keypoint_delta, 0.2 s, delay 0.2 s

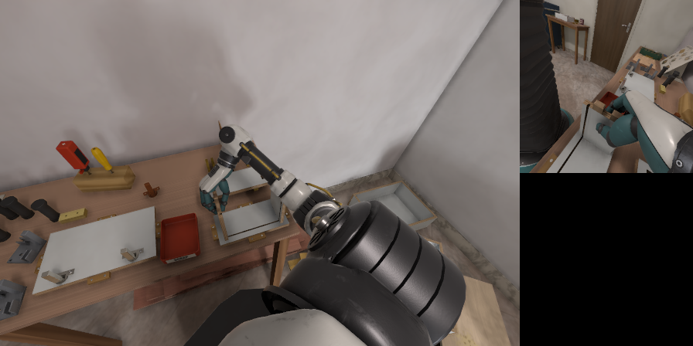R -127 586 379, 11 92 -38, -87 -9 -48, 4, tips 22 39 122, 21 59 125, 4 56 125, -13 53 121, -28 53 110. Base. Head -49 48. Camera 723, 0 74 67, 100 0 0

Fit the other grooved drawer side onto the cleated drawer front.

R502514500499500498507501502t500536479i499477490m501487494r501495498l500500500
